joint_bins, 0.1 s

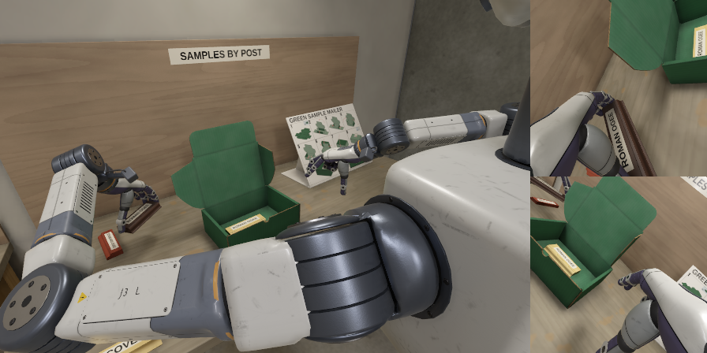R joints 93 44 -94 123 48 -51 59, 525 -32 149, 22 18 -96, 77 57 29, 96, tips 15 -12 123, 23 106 124, 6 107 125, -10 40 66, -21 39 60. L joints 50 64 -28 73 86 -76 -33, 590 504 117, 1 1 -100, -87 49 0, 96, tips 15 23 117, 21 -118 117, 4 -117 120, -12 -110 120, -27 -104 102. Torso joints 669. Base. Camera -99 332 508, 87 -25 -43, -29 -96 -5

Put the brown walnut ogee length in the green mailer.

129 128 128 128 129 128 128 255 128 128 128 128 128 128 128 128 128 128 128 128 128 128 128 111 145 132 142 147 136 122 255 128 128 128 128 129 128 128 128 128 128 128 128 128 128 128 127 128 128 128
